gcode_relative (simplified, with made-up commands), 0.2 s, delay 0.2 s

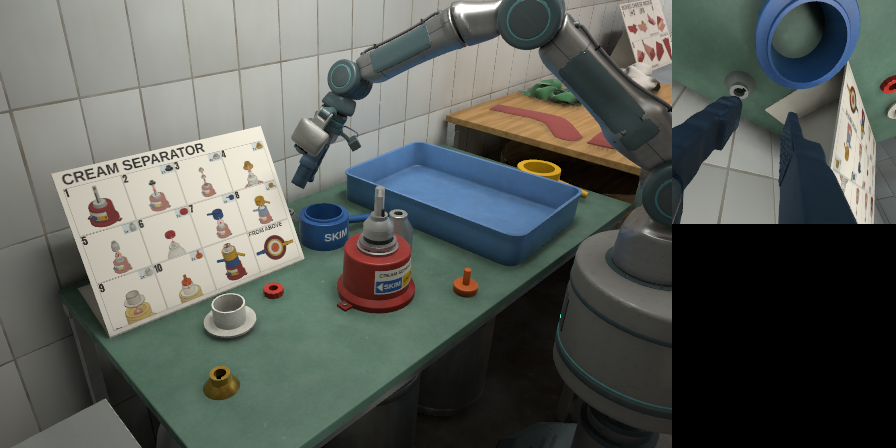R 746 206 134, 30 35 -89, -37 90 24, 46. Base. Camera 36 1102 637, 50 -73 -47, -83 -56 0

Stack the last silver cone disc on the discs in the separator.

G91 G1 X9.6 Y-4.5 Z-23.0
